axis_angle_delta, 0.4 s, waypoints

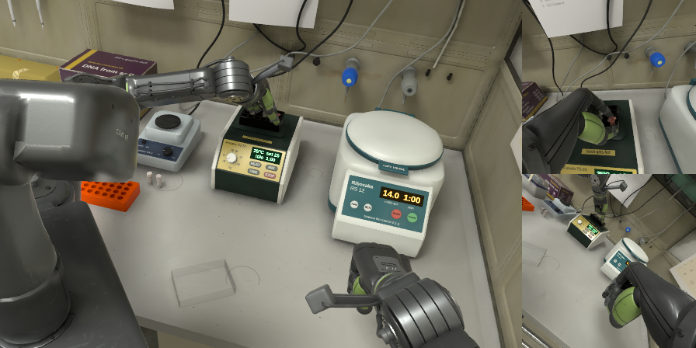R 430 -15 146, 14 24 -96, 54 80 28, 0, tips 21 44 81, 18 48 125, 6 44 74, -10 40 66, -23 39 60. L 571 443 167, 51 -12 -85, -41 -91 -12, 5, tips 16 -33 124, 16 -61 126, 7 -44 68, -10 -41 61, -22 -40 56. Camera 50 -281 685, 45 65 -61, 86 -51 9

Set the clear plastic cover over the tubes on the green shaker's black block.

right position: 0.0 0.0 0.0; thumb: 0.0 0.0 0.0; index: 0.0 -0.1 0.0; middle: 0.0 0.0 0.0; ring: 0.0 0.0 0.1; little: 0.0 0.0 0.0
left position: -0.1 0.0 2.1; rotation: 0.57 -0.28 -0.77 0.7; gripper: 0.5; thumb: 0.0 0.0 0.0; index: 0.0 0.0 0.0; middle: 0.0 0.0 0.5; ring: 0.0 0.0 0.3; little: 0.1 0.0 0.3
